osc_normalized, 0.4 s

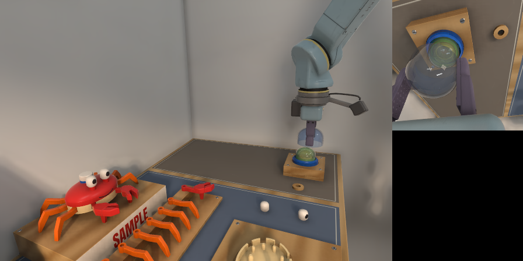R 377 -223 92, -1 0 -100, 0 100 0, 56. Camera 347 394 303, 45 -84 -29, -89 -46 -6

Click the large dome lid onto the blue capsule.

[0.010, 0.029, -0.024, 0.000, 0.000, 0.000, -0.41]
